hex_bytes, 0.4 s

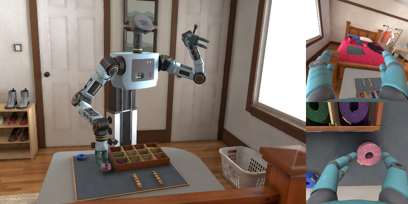R -255 684 1338, 1 100 -2, 33 -2 -94, 53, tips 19 -6 130, 19 63 131, -19 92 115, -19 -28 131. L 261 29 1647, 12 13 -98, -97 -21 -15, 112, tips 19 66 131, 19 -66 131, -19 -66 131, -19 66 131. Base. Camera 739, 1 24 97, 100 -4 0

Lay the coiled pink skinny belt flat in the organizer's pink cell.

9576B36548967C3647A7A800800800800800800800800800800800800800800800800800800000800800800800800800800800800800800800800800800
